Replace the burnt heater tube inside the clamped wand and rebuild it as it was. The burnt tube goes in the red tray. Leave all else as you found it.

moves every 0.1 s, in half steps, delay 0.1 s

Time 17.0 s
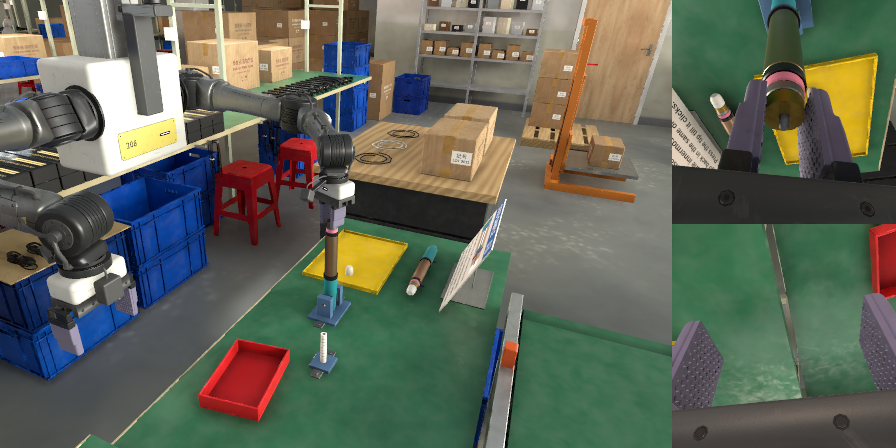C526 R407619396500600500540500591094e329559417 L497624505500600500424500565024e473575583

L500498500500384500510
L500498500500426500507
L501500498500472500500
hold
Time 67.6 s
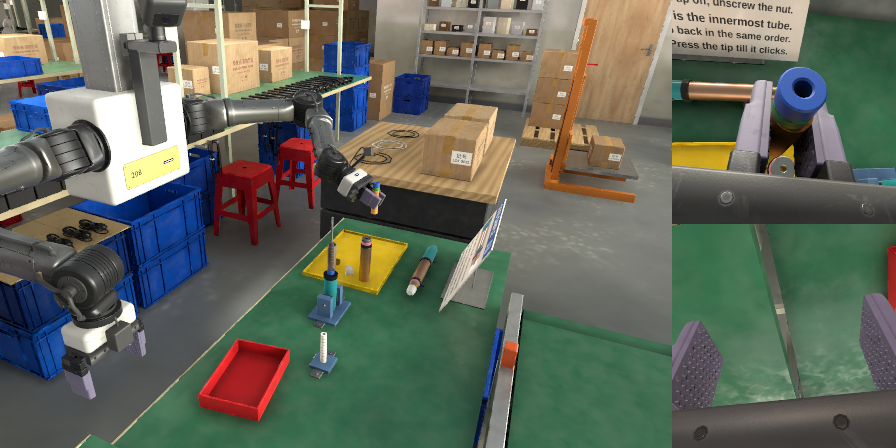C526 R407642396500600500540500591094e330579417 L531628545578542453448500414018e476584643

R500544500e500544500 L500544500e500544500
R500542500e500544500 L500544500e500544500
R500538500e500544500 L500538500e499542502
R500526500e497536501 L500526500e499532502
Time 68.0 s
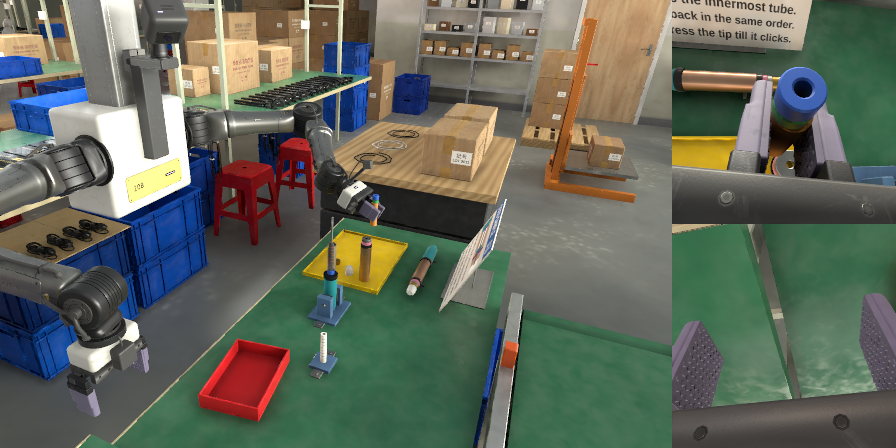C526 R407651396500600500540500591094e330589417 L531637545578542453448500414018e476594643

R500512500 L500510500
hold
hold
hold
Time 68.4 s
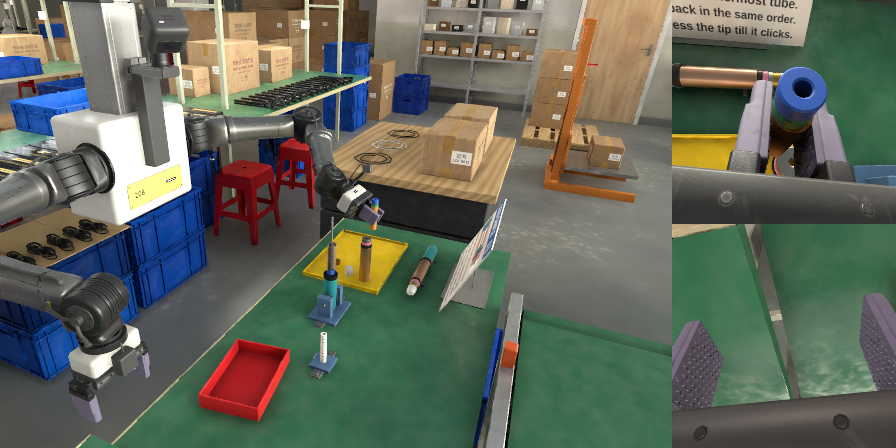C526 R407653395500600500540500591094e329593417 L531639545578542453448500414018e476597643

hold
R507500515502490504460
R518496534504478508460
R534490563504458515460
